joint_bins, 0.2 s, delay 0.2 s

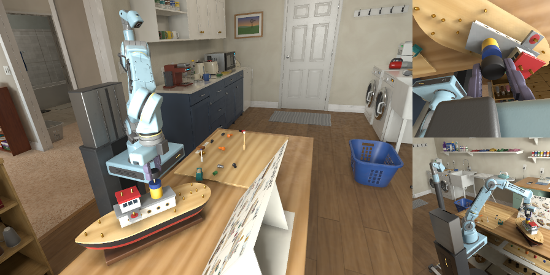R joints 35 28 -13 91 -13 72 -70, 442 -365 1049, 2 0 -100, 0 -100 0, 34. Torso joints 506. Base. Camera 840 -836 1390, -40 83 -39, 91 41 -6

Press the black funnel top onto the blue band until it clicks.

128 129 128 129 129 126 128 0 128 128 128 128
